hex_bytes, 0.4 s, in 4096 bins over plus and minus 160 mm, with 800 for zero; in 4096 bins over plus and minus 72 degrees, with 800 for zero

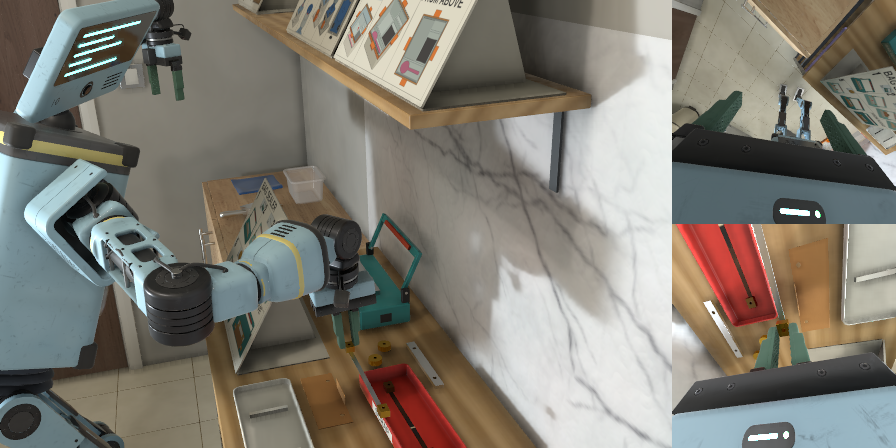R -14 687 1122, 6 100 2, -97 7 -25, 16. L -443 343 1774, 0 100 0, 67 0 -75, 110. Base. Camera 799, -2 38 93, 100 5 0

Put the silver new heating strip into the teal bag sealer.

52F4757C57EA806800FEE800800800800800800000800800800
